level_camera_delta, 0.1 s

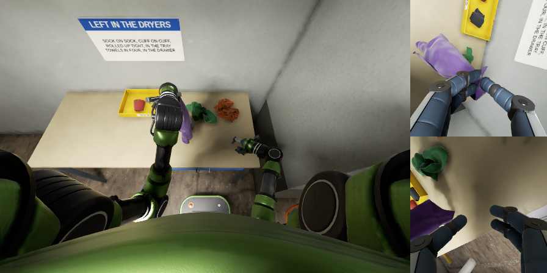R 182 811 351, -42 83 37, 62 56 -54, 34, tips 0 -26 145, 12 25 147, -12 25 147. L -140 500 449, -10 76 64, -11 -65 76, 0, tips 0 10 147, 12 -4 147, -12 -7 148. Base. Head 0 63. Camera 1814, 0 89 45, 100 0 0

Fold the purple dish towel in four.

R500500500500500500499t500499501i500500500m500499500 L500500500t500472484i500521489m500523488 B500500500 E500500
